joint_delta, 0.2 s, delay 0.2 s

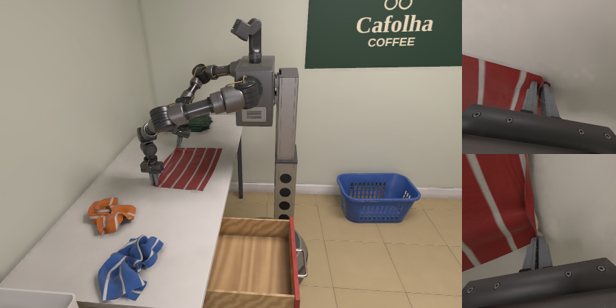R joints 82 24 -123 90 -45 -23 -117, 572 -217 831, 31 0 -95, 95 0 31, 2. L joints 80 17 -120 67 -55 4 51, 579 219 814, 0 -1 -100, 100 -4 0, 10. Torso joints 825. Base. Camera -68 1600 1723, 14 -88 -46, -99 -14 -4

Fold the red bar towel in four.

R500499500499500500500498 L497499499500497499501497 B500500500
